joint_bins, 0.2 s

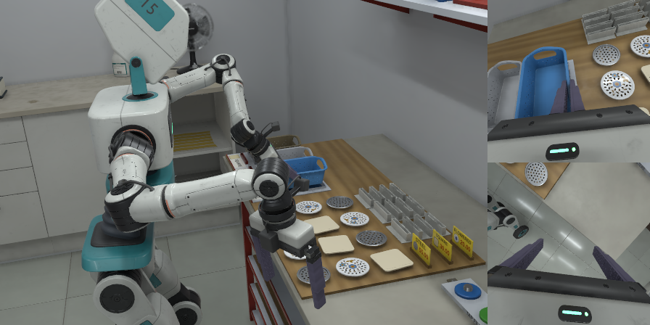R joints 146 89 -130 71 -86 99 -53, 378 -635 996, 14 10 -98, 59 -81 0, 128. L joints 105 24 -121 116 -131 76 108, 531 123 892, 66 14 -74, 11 -99 -10, 7. Torso joints 337. Base. Camera 216 -1581 1665, 8 92 -38, 99 -11 -7

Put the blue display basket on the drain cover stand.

128 128 128 128 128 128 128 255 124 127 126 126 123 127 130 0 128 128 128 128
